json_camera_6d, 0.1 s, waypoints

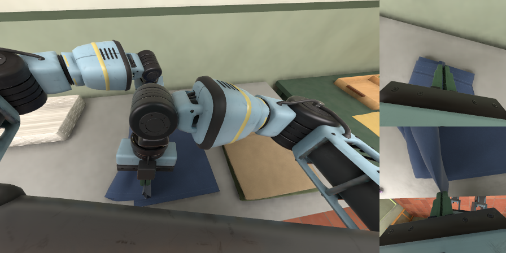R -113 136 324, -27 77 58, 95 11 29, 2. L -195 -159 615, -29 19 94, 95 -9 31, 4. Base. Head 5 52. Camera 478, 0 -62 -79
{"right": {"position": [-0.113, 0.136, 0.324], "rotation": [-0.156, -0.624, 0.766, 0.951, 0.114, 0.287], "gripper": 0.002}, "left": {"position": [-0.195, -0.159, 0.615], "rotation": [-0.148, -0.976, 0.158, 0.947, -0.094, 0.307], "gripper": 0.004}, "base": [0.000, 0.000, 0.000], "head": [0.087, 0.908]}

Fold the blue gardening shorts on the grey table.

{"right": {"position": [-0.123, 0.138, 0.323], "rotation": [-0.150, -0.626, 0.765, 0.950, 0.122, 0.287], "gripper": 0.000}, "left": {"position": [-0.207, -0.157, 0.612], "rotation": [-0.147, -0.976, 0.160, 0.947, -0.092, 0.308], "gripper": 0.000}, "base": [0.002, -0.008, -0.005], "head": [0.074, 0.909]}
